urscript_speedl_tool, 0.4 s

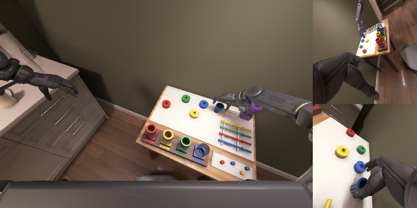R 396 617 417, 0 100 -1, -69 0 73, 66, tips 12 0 105, 20 79 106, 5 79 105, -8 34 55, -18 33 50. L -390 392 312, -1 100 0, -97 -1 -26, 81, tips 13 10 103, 18 -89 104, 3 -90 105, -11 -90 102, -24 -88 86. Base. Head 0 55. Camera 1560, 0 82 57, 100 0 0

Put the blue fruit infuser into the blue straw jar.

speedl(in_tool([-0.028, 0.001, 0.008, -0.02, 0.01, 0.04]), a=5) # right
rq_move(45) # right
set_thumb([0.000, 0.000, 0.000]) # right
set_index([0.000, 0.000, 0.000]) # right
set_middle([0.000, 0.000, 0.000]) # right
set_ring([0.000, 0.000, 0.000]) # right
set_little([0.000, 0.000, 0.000]) # right
speedl(in_tool([0.000, 0.000, 0.000, 0.00, 0.00, 0.00]), a=5) # left
rq_move(0) # left
set_thumb([0.000, 0.000, 0.000]) # left
set_index([0.000, 0.000, 0.000]) # left
set_middle([0.000, 0.000, 0.000]) # left
set_ring([0.000, 0.000, 0.000]) # left
set_little([0.000, 0.000, 0.000]) # left
set_base([0.000, 0.000, 0.000])
set_head([0.00, 0.00])
